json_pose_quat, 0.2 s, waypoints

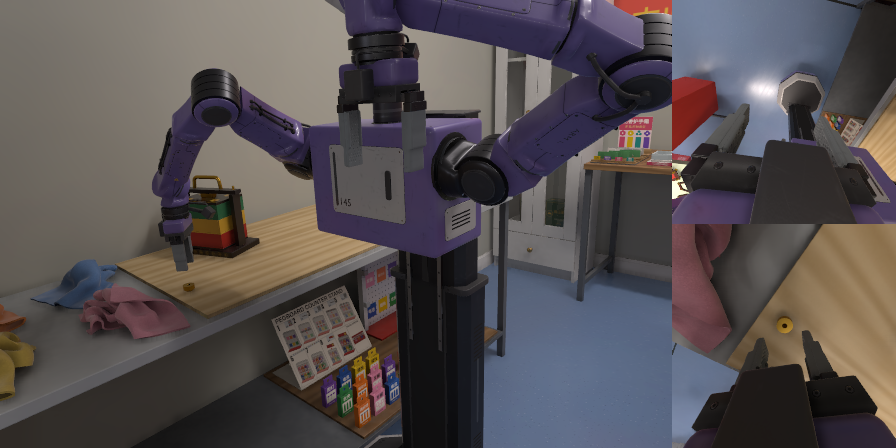R 315 -487 92, 0 0 -100, -66 -75 0, 50. L 350 240 409, 0 0 -100, 0 -100 0, 94. Base. Camera 831 660 510, -65 -70 -28, -72 69 -8
{"right": {"position": [0.315, -0.487, 0.092], "rotation": [0.000, 0.936, -0.352, -0.001], "gripper": 0.050}, "left": {"position": [0.350, 0.240, 0.409], "rotation": [0.000, 1.000, 0.000, 0.000], "gripper": 0.094}, "base": [0.000, 0.000, 0.000]}

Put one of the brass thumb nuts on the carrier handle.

{"right": {"position": [0.315, -0.489, 0.072], "rotation": [0.000, 0.935, -0.354, 0.000]}}
